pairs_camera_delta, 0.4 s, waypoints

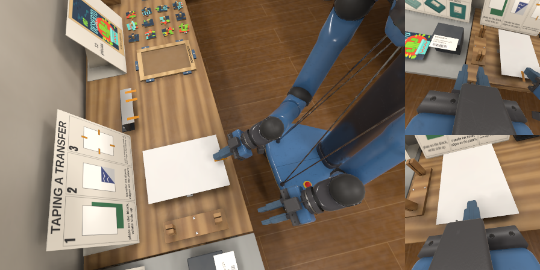R 56 79 881, -75 45 48, -23 -86 46, 0. L 180 231 687, -76 44 48, -21 -86 47, 24. Base. Camera 883, -6 -46 -89

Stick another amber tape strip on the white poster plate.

R: position x=-6 y=-49 z=-97 grip=+1 | L: position x=-5 y=-43 z=-85 | base forward=+0 left=+0 turn_left=+0.0
